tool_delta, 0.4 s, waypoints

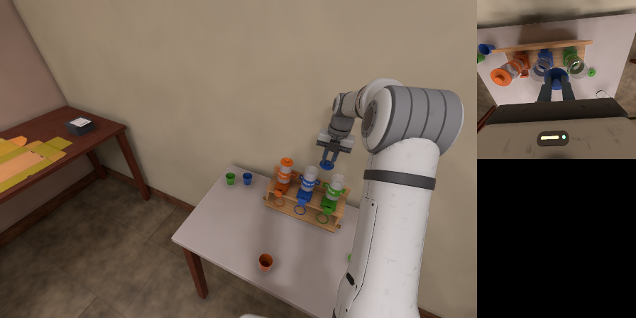R 330 526 602, 0 100 -1, 89 -1 -45, 18. Base. Camera 856, 0 65 76, 100 0 0

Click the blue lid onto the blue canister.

R498456522499501499482 B499500500
